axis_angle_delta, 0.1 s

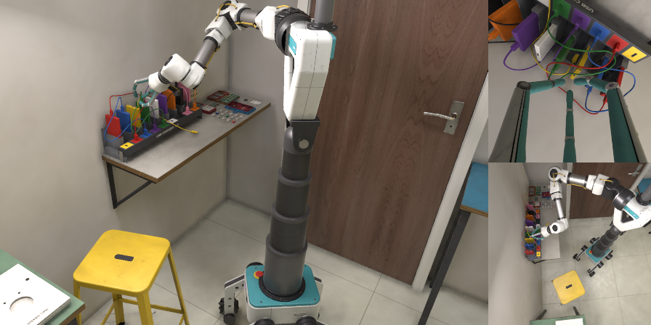R 579 -441 1050, 56 -53 -63, 66 75 -5, 21, tips 0 -17 199, 15 8 200, -14 9 200. Base. Camera 324 1204 1737, -10 -85 -52, -100 9 4

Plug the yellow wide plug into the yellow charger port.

position: -5.0 1.6 0.9; rotation: -0.14 0.95 0.28 9.1; gripper: 2.2; thumb: 0.0 0.0 0.0; index: 0.0 0.0 0.0; middle: 0.0 0.0 0.0
base: 0.0 0.0 0.0
